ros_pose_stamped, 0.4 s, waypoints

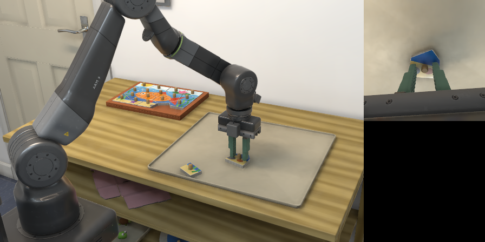R 493 -320 29, 0 0 -100, -4 -100 0, 28. Base. Camera -525 -791 683, 76 49 -44, 52 -85 -5
pose: {position: {x: 0.4933, y: -0.3197, z: 0.0291}, orientation: {x: -1.000, y: 0.018, z: -0.002, w: 0.001}}
gripper: {position: 0.0283}
base: {forward: 0.0000, left: 0.0000, turn_left: 0.000}

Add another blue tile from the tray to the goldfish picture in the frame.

pose: {position: {x: 0.4935, y: -0.3199, z: 0.0291}, orientation: {x: -1.000, y: 0.018, z: -0.002, w: 0.002}}
gripper: {position: 0.0073}
base: {forward: 0.0001, left: -0.0001, turn_left: 0.000}
